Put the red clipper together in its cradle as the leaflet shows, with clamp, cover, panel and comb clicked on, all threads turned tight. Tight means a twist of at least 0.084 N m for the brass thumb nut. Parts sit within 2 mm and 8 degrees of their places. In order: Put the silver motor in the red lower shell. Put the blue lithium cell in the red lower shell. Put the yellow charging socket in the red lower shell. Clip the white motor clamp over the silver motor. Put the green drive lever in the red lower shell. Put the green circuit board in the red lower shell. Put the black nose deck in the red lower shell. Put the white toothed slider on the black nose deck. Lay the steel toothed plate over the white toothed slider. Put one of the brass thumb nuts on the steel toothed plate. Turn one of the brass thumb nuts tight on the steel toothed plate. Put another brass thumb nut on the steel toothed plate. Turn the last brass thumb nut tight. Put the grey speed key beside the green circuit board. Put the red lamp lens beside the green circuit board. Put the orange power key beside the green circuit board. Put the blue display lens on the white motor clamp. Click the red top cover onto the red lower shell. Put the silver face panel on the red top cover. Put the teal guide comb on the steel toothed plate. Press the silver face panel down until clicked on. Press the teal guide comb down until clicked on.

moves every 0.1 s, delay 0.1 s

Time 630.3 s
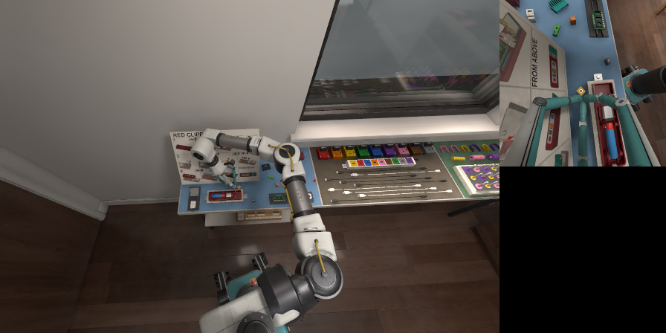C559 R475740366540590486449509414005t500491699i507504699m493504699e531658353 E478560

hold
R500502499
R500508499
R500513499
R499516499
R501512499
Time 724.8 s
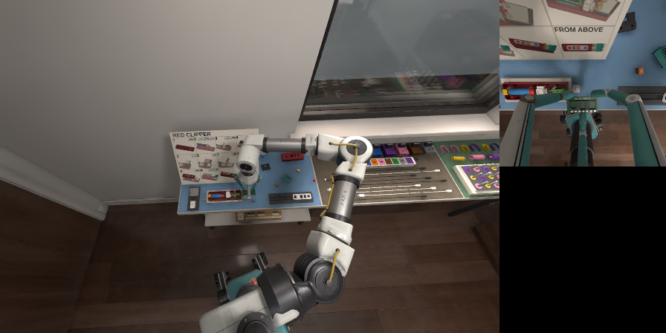C559 R489730353500600499589499454044t500473699i524513699m473515700e575637346 E478560

R444499500t500500501i499502500m504497499e449496515
R444499500499500500500m504497499
R445499499
R446501499t500501499i499501500m503498499
R452504500i500501500
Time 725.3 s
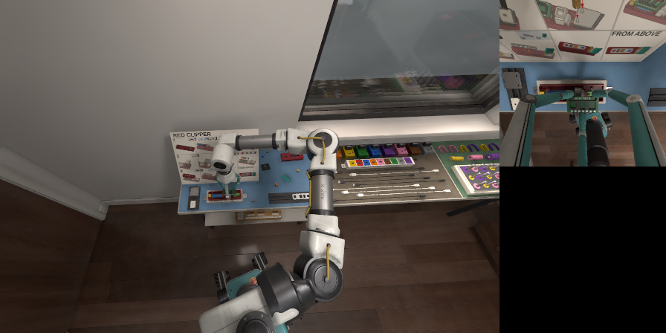C559 R468731355501600498589498454046t500472700i524514699m473515700e556637352 E478560

R462509499t500500499
R475516499
R487520499
R495518499t500501500i498501500m504498499
R499511499501500501500t500503500i497500499m506497499
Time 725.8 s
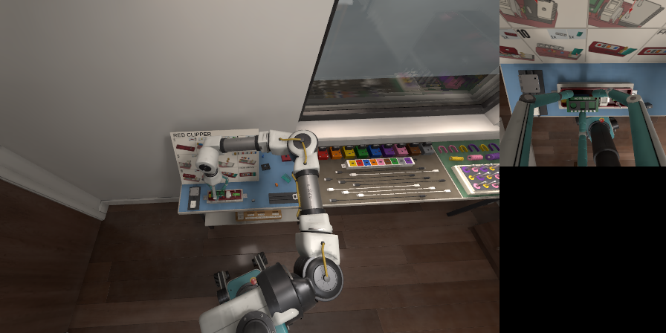C559 R455738355500600498589499454046t500471699i525514699m473515700e541642354 E478560

Ri496499499m506496499
Rt500502500i497500499m505496499
Rt500501500i498501500m504497499
Ri499501500
Rt500500499m504498499
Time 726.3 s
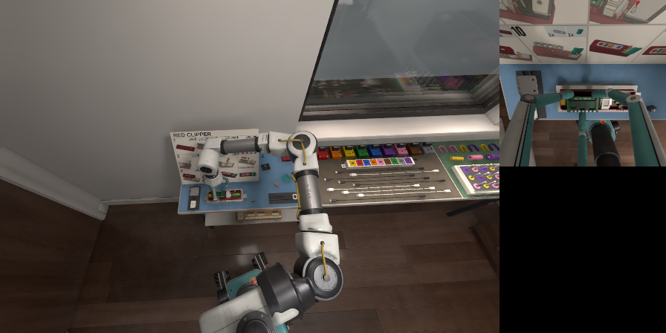C559 R455739355500600498589500454045t500472699i524514699m473515700e541642354 E478560

R499499499i500501500
Rt499500500
R499500500t500501500i498501500
R499502499t500504500i494498499m508495498
hold
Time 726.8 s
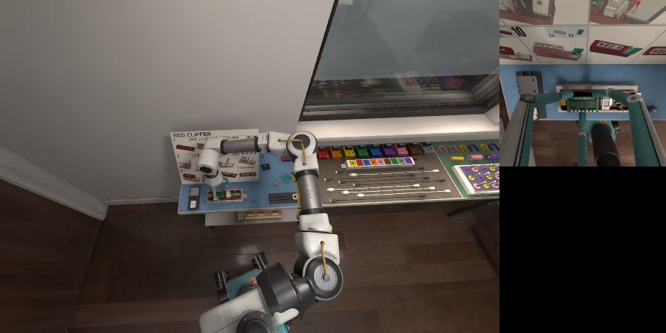C559 R455740355500600498589500454046t500472699i525514699m473515700e541642354 E478560

R499502498i496500499m507496498
R499502498t500501500i498502500m506496499
R500502498i499502500m505497499
Rt500499500m504497499
R500500499i499501500m504498499
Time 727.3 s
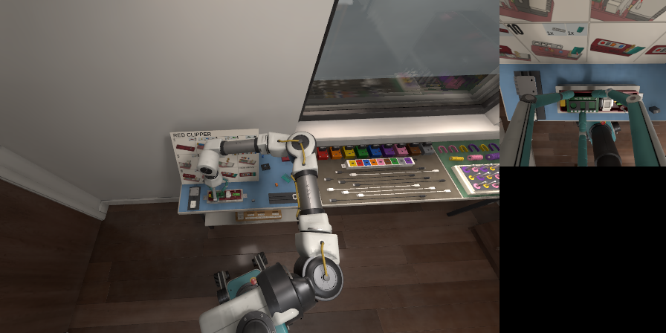C559 R455741355500600498589500454045t500472699i524514699m473515700e541643354 E478560

Ri499501500
Ri500501500
Rm503498499
hold
hold
